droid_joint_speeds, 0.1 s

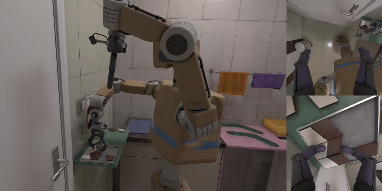R joints 97 19 -114 90 -69 6 17, 412 -193 31, 0 0 -100, -80 60 0, 41, tips 0 -29 130, 0 29 131. L joints 161 13 -146 66 78 116 13, 334 198 513, 15 0 -99, 0 -100 0, 126, tips 0 75 146, 0 -74 147. Torso joints 679. Base. Camera 329 816 604, -18 -96 -22, -98 17 4

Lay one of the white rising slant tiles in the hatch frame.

[0.14, 0.66, -0.22, 0.59, 0.12, -0.17, -1.61, 0.67, 0.000, 0.000, 0.000, 0.000, 0.000, 0.000, 0.00, 0.00, -0.03, 0.02, 0.08, -0.02, 0.07, 0.00, 0.000, 0.000, 0.000, 0.000, 0.000, 0.000, 0.008, 0.000, 0.000, 0.00]
